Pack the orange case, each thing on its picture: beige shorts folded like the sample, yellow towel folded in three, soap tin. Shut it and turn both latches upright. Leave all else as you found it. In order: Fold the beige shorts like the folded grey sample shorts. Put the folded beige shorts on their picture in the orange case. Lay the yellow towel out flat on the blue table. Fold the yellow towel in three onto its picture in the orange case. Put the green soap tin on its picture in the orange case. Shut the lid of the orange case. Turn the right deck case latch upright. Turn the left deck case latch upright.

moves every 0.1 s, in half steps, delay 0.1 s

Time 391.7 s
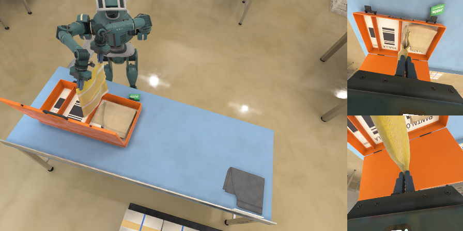C560 R394781443484588456594500465004e362754526 L415781500490597476593500464004e484738553

L498498500500498500500 B493473508
L500500500 B494474508
B494476507
B494477506
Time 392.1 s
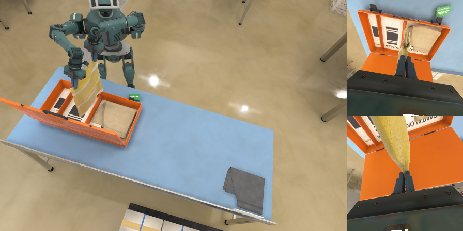C560 R386781444485588455595500468004e351754526 L406781501491597476595500467004e473738556

B494478506
B494480506
B495481506
B495482505
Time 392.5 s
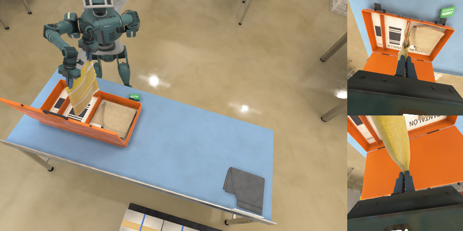C560 R379781444486588455595500469004e343754526 L398781502492597475595500469004e464738559

B496484505
B496486504
B497487504
B497488503
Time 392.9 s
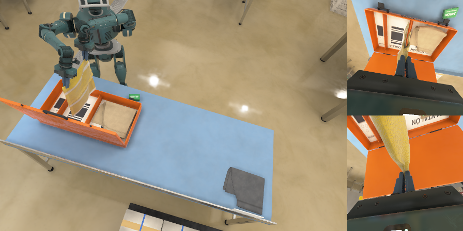C560 R374781445486588455596500471004e337754525 L392781503492597475596500470004e457738560

B497490503
B497492503
B498493502
B499494501
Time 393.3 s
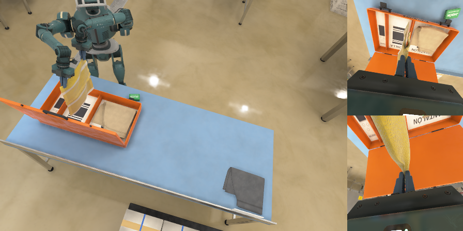C560 R371781445487588455596500472004e333754525 L389781503492597475596500471004e453738561

B499496501
hold
hold
hold
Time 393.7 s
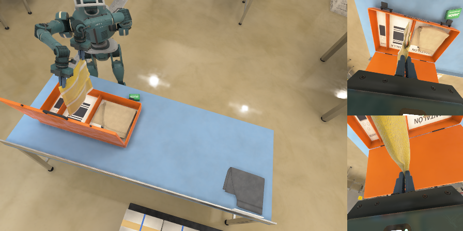C560 R370781445487588455596500472004e332754525 L387781503492597475596500472004e452738562

hold
hold
hold
hold
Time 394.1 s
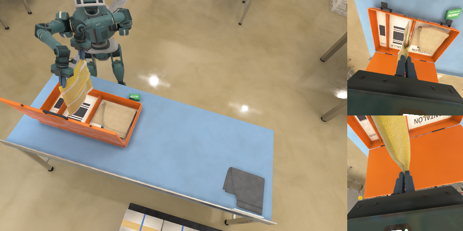C560 R370781445487588455596500472004e332754525 L387781503492597475596500472004e452738562

hold
hold
hold
hold
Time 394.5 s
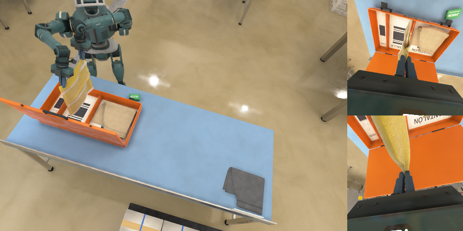C560 R370781445487588454596500472004e332754525 L388781503492597475596500472004e452738562

hold
hold
hold
hold
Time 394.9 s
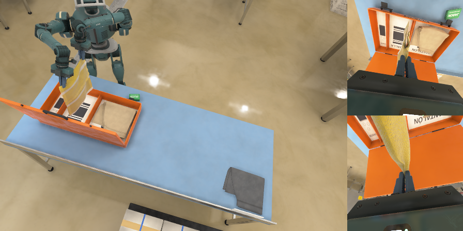C560 R370781445487588454596500472004e332754525 L388781503492597475596500472004e452738562

hold
hold
hold
hold
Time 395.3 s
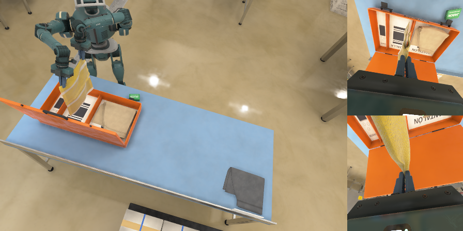C560 R370781445487588454596500472004e332754525 L388781503492597475596500472004e452738562

hold
R500504496 L500504496
R499508492 L499508492
R499516486 L497516488500498500500
R499520482500498500500 L497520484
R501524480 L497524480
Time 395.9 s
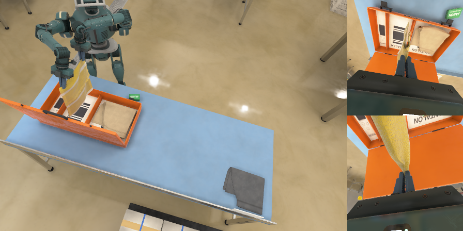C560 R370783443487588455596500472004e333755525 L387783502492597475596500472004e451739560

R500528478500498500500 L496526478500498500500
R501532482 L497530482
R501532488 L497532488
R502534494502498500500 L500536496
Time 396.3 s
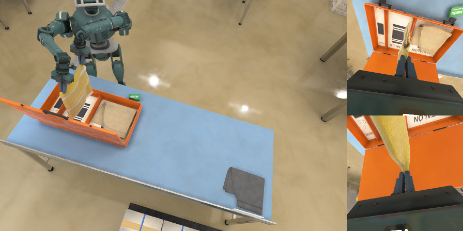C560 R370789439487588455596500473004e335758523 L386789497493597475596500473004e450742557

R502538498 L500538498e502506496
R502540500 L502538500502498500500e500504496
R500538500502500498500 L500538500
R500536500 L500540500
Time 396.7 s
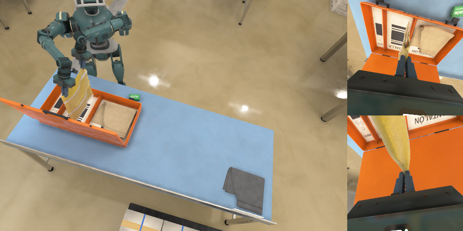C560 R370797438487589455596501474004e333762521 L387797497493597476596500473004e450744556

R502538500502500500500 L502538500
R502540500 L502538500
R500538500502498500500 L502538500
R498538500 L500536500502500498500
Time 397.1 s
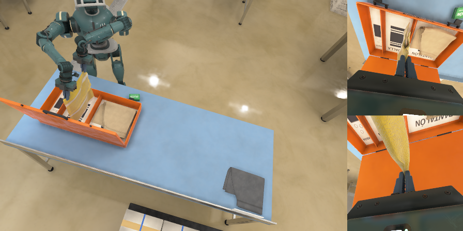C560 R371805438488589457596500473004e331765520 L387805496493597476596500473004e452746554

R496536500502500500500 L496534502
R490532503502500500500 L488532505e490504495
R482526505 L482526505e484502497
R474520508502500498500 L474520506e480504495
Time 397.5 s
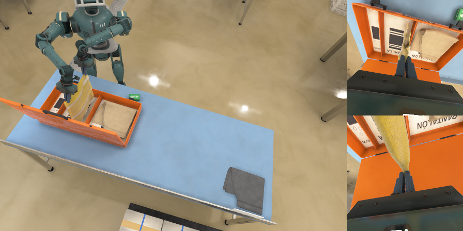C560 R370813438488590458596500473004e329767519 L386813497494597477596500473004e451748552

R470518508504498498500 L468518508e478506496
R468516508504498500500 L466516508e476506496
R466516508504500500500 L466516508e474506496
R466514508 L466516508e472506496
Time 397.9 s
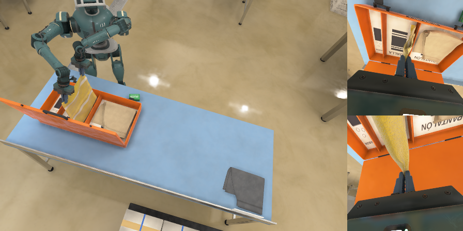C560 R363817440489591460596500474004e322768519 L380817498494597477596500473004e446750551

R467514510502500500500 L467516510e474504498
R466514508504500500500 L467514510
R466514508 L467512510498500502500
R467514510 L464512508
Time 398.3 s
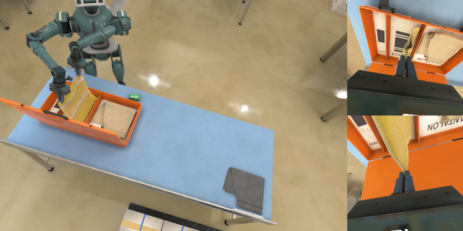C560 R356820442489592462596500473004e315769520 L373821501494597477596500473004e440751550

R467512510502498500500 L464512508
R468510508 L468512508
R472510506502500500500 L474510508498498500500
R480508505502500500500 L480508505
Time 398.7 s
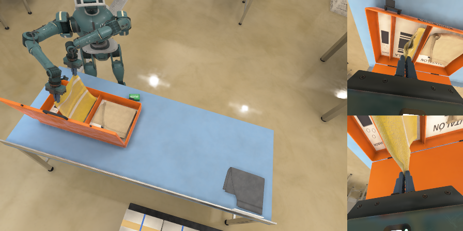C560 R349823444490592463596500473004e308770522 L365823502493597476596500473004e434753550

R486504505 L486504505
R494502502 L494502502
hold
hold
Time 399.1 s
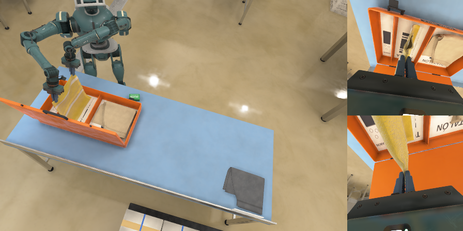C560 R346825445490593464596500473004e305771523 L362825503493597475596500473004e431753550

L500500500
R500500500
hold
hold
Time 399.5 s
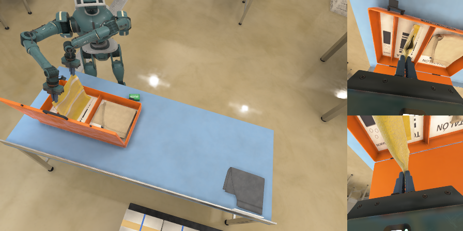C560 R346825445490593464596500473004e305771523 L362825503493597475596500473004e431753550

hold
hold
hold
hold
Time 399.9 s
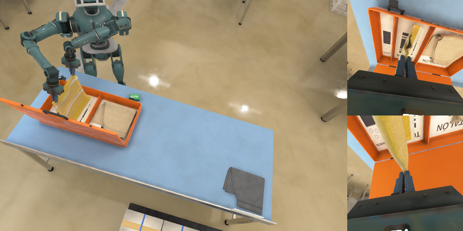C560 R346825445490593464596500473004e305771523 L362825503493597475596500473004e431753550

hold
hold
hold
hold
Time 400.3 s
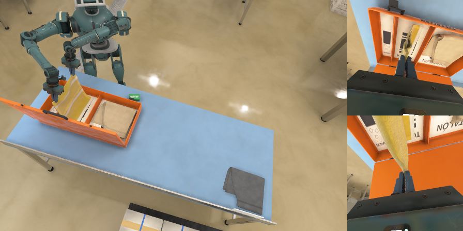C560 R346825445490593464596500473004e305771523 L362825503493597475596500473004e431753550

hold
hold
hold
hold
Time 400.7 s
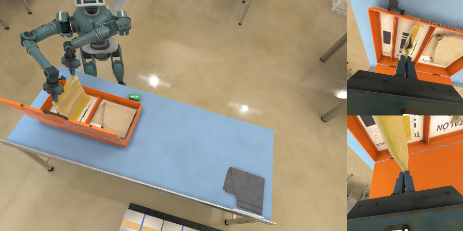C560 R346825445490593464596500473004e305771523 L362825503493597475596500473004e431753550

hold
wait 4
R504502498 L506502498
R510504495 L512504495
R518506493 L518506493502500500500
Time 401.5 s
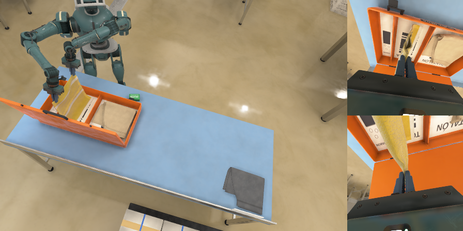C560 R346825444490593464596500473004e305771523 L363825503493597475596500473004e432753550

R524508492 L521508491
R525510490500498498500 L523510490e512500499
R523512490 L521512491502500500500e512500499
R520514493 L520512493
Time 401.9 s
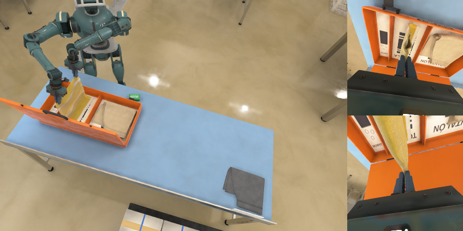C560 R351827442490593464596500473004e309772521 L367827501493597476596500473004e435754549

R518516495 L520516493502498500500
R516520495 L518518495502498498500
R516520495 L514520497
R512516497 L512518497502500500500
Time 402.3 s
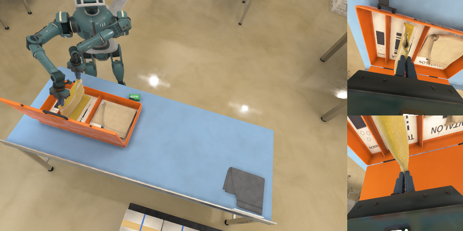C560 R355831441490593464596500474004e313774519 L371830500494597478596500473004e437755548

R508512497 L508512497
R504506498 L504506498
hold
hold
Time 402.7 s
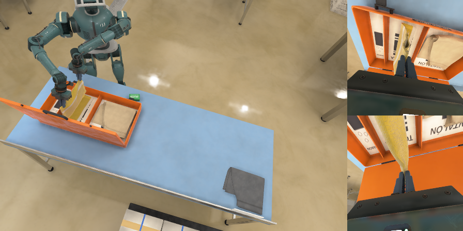C560 R356833441490593464596500474004e315775518 L373833499494597478596500473004e439757547

hold
hold
hold
hold
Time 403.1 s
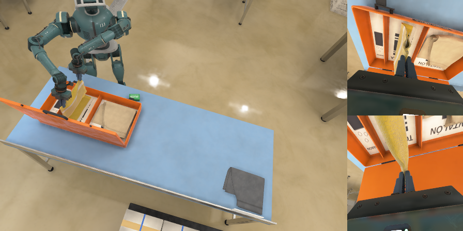C560 R356833441490593464596500474004e315775518 L373833499494597478596500473004e439757547

hold
hold
hold
hold
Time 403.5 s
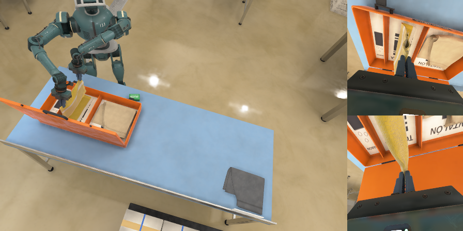C560 R356833441490593464596500474004e315775518 L373833499494597478596500473004e439757547

hold
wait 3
R502494500 L504494500
R506488500 L506488500
R510482497 L508480497
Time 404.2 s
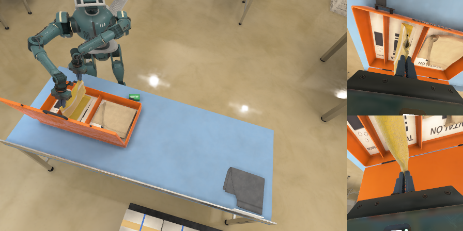C560 R356832441490593464596500473004e315775518 L373832499494597478596500473004e439757547

R512476497498500502500 L512476497
R514470497 L514470495498498500500
R516466497496500500500 L516468495
R516466495 L516466495e513482511
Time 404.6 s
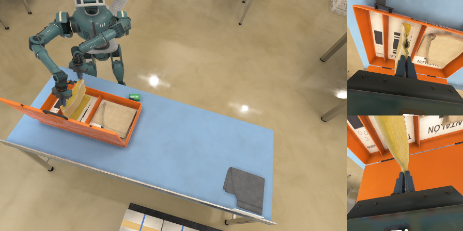C560 R359827440489592463596500473004e318773518 L375827498494597478596500473004e441754548

R518466495498500500500 L518466495
R520466495496500502500 L520466495
R522468495 L522468495498500500500
R524470494496498502500 L524470494
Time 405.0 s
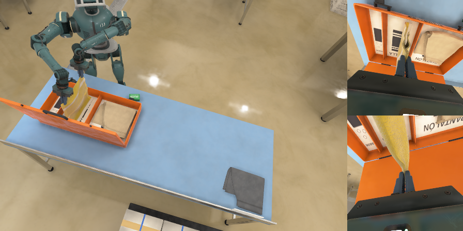C560 R363820439489591461596500473004e322770518 L379820497494597478596500473004e444751550

R524472494494498500500 L526472492
R526474492494500500500 L526476492
R528478492494500500500 L530478492
R532486492 L532486492
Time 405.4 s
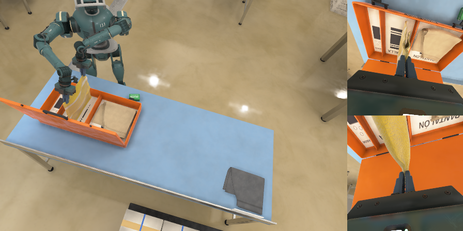C560 R368814437488590458596500473004e327768518 L384814496493597477596500473004e449749551

R536492492 L534492492e521494507
R534500492498500502500 L532500492e519496507
R528502492 L528502492
R520502495498498500500 L522502495
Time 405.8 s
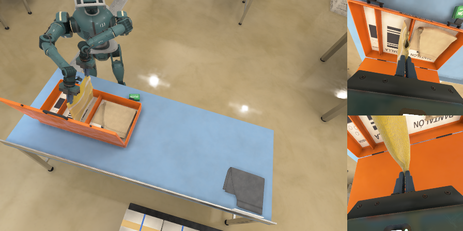C560 R375812436487589456596500473004e335769518 L391812494493597477596500473004e454749552

R514500497 L516500497
R508500497
L502500500
hold
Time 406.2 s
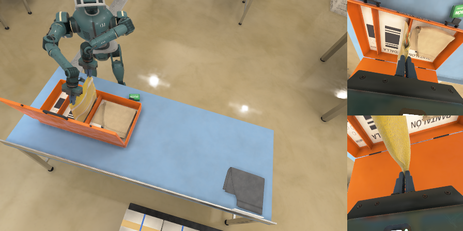C560 R378812435488589455596500473004e339770518 L394812493493597477596500473004e456749553

hold
hold
hold
hold
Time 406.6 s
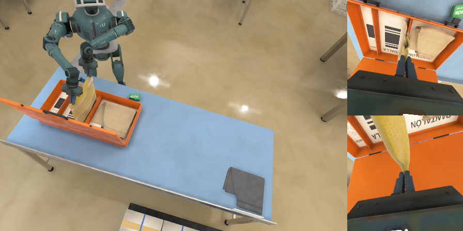C560 R378812435488589455596500473004e339770518 L394812493493597477596500473004e456749553

hold
hold
hold
hold
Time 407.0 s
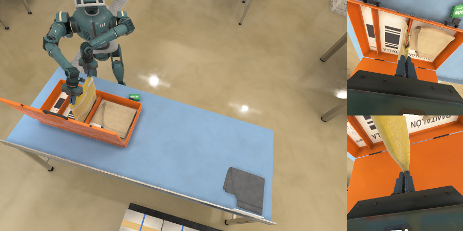C560 R378812435488589455596500473004e339770518 L394812493493597477596500473004e456749553

hold
hold
hold
hold
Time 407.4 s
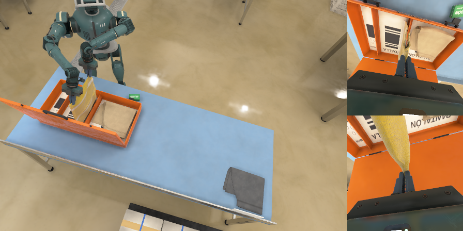C560 R378812435488589455596500473004e339770518 L394812493493597477596500473004e456749553

hold
hold
hold
hold
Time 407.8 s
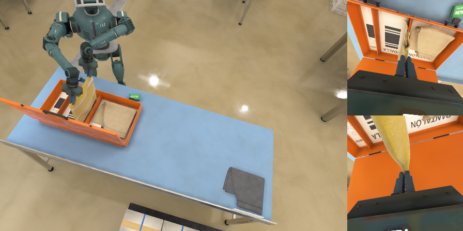C560 R378812435488589455596500473004e339770518 L394812493493597477596500473004e456749553

hold
R500492500498500500500 L500490500
R498484500 L500482498
R498478500498500500500 L498478500500498500500
R498480500498500500500 L498480500
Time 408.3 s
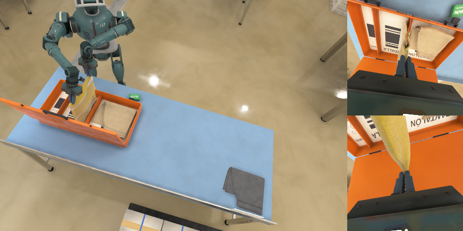C560 R378810435487588454596500473004e339769518 L394810493493597477596500473004e456749553

R498480500 L498480500
R498482500498500502500 L498482500
R500488500 L498488500
L500496500
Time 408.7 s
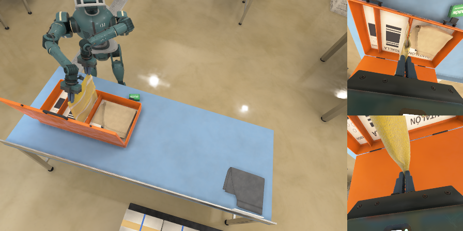C560 R377806435487587453596500473004e339768519 L394806493494597477596500473004e456748553

hold
hold
hold
hold
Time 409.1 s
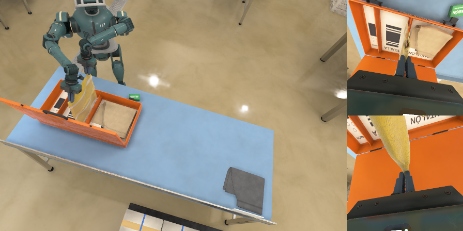C560 R377806435486587453596500473004e340767519 L394806493494597477596500473004e456748554

hold
hold
hold
hold
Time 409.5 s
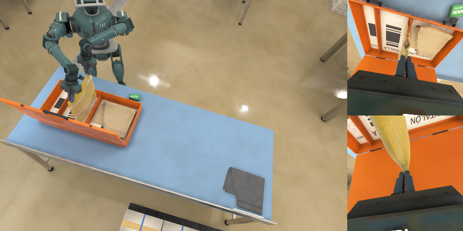C560 R377806435486587453596500473004e340767519 L394806493494597477596500473004e456748554

hold
hold
hold
hold
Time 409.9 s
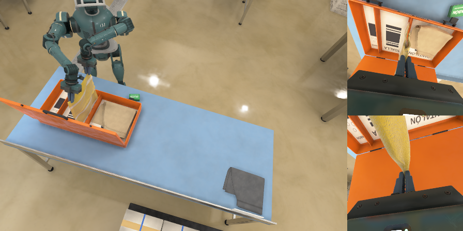C560 R377806435486587453596500473004e340767519 L394806493494597477596500473004e456748553

hold
hold
hold
hold
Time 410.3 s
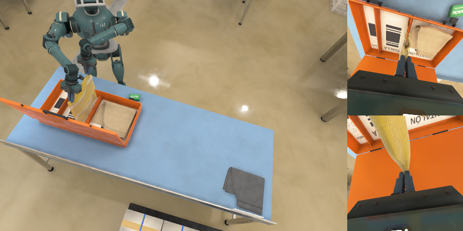C560 R377806435486587453596500473004e340767519 L394806493494597477596500473004e456748554

hold
hold
hold
hold
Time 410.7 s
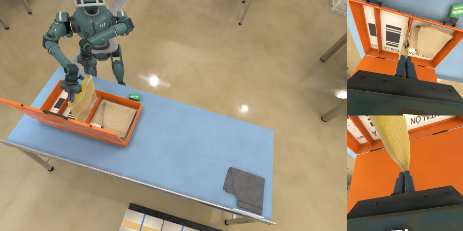C560 R377806435486587453596500473004e340767519 L394806493494597477596500473004e456748554

hold
hold
hold
R498504500 L498504500
R496508502502498498500 L496510500
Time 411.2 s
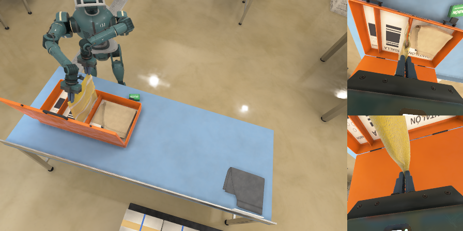C560 R377806435486587453596500473004e340767519 L394806493494597477596500473004e456748554

R494514502 L492516503
R490518503502498498500 L488518505
R484520503504500500500e482498499 L484518505e488498499
R478518505504500500500 L480518505
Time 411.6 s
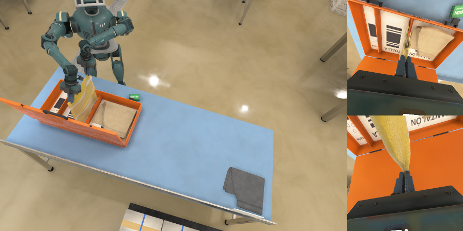C560 R376809435488588454596499474004e337768519 L392809493494597477596500473004e455748553

R476516506 L476518506
R474518506502498498500 L474518508500500500500
R474518506504500498500 L474516508
R474516508504500500500 L474516508
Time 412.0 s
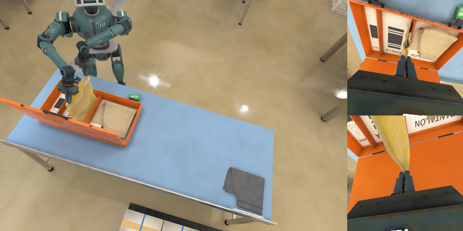C560 R371813436488589456596499474004e331768519 L388813495494597477596500473004e451749552

R476516508 L472518508
R474516506502500500500 L474518506
R474518506504500498500 L474518506
R474520508 L474516506
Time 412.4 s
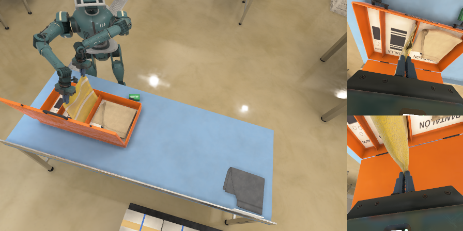C560 R366816438488590458596500473004e325768519 L382817496494597477596500473004e447750550

R476518508502498500500 L474518508
R474518508504498500500 L474518508e478502500
R474518508 L476518508e476502500
R474520506502500500500 L476518506e478506498
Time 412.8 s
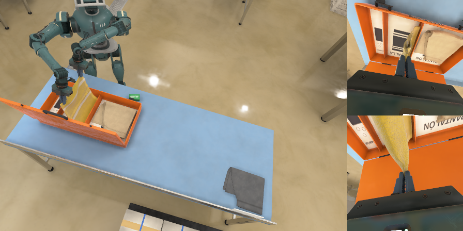C560 R360820439490591460596500474004e319770519 L377821498494597477596500473004e443752550

R476518506502500500500 L476520506e480510495
R476520506504500500500 L476520506e480508497
R478522505 L476522508
R478524505 L478522505
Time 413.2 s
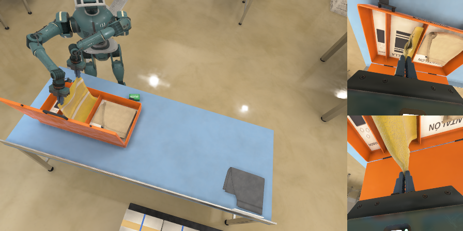C560 R355825441490592462596500473004e314771520 L371825499494597477596500473004e438753549

R480524505 L480522505
R480524505502500500500 L480522505498500502500
R480524505 L480524505
R480522505 L480524505498500500500
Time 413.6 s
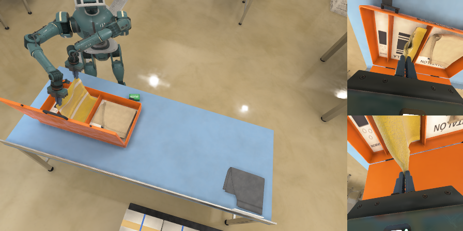C560 R351830442490592463596500473004e310773520 L367830500493597476596500473004e434755548

R482520505 L482522505
R484518505 L484518505
R488514503502498498500 L488514503e495516492
R492510503 L492510503e501516492
